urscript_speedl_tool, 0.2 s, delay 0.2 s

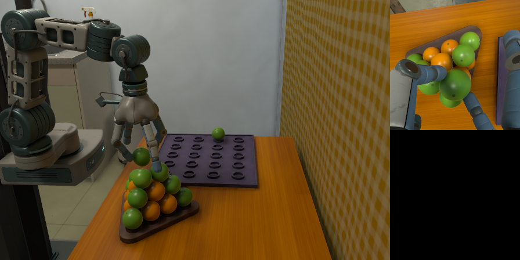R -153 408 870, 0 100 0, 86 0 52, 43, tips 0 -30 157, 98 0 156, 0 31 157, -98 0 156. Base. Camera 580, -1 37 93, 100 3 0

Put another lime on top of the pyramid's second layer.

speedl(in_tool([0.002, -0.001, 0.073, 0.00, 0.00, 0.00]), a=5)
rq_move(211)
set_thumb([0.000, 0.000, 0.000])
set_index([0.000, 0.000, 0.000])
set_middle([0.000, 0.000, 0.000])
set_ring([0.000, 0.000, 0.000])
set_base([0.000, 0.000, 0.00])
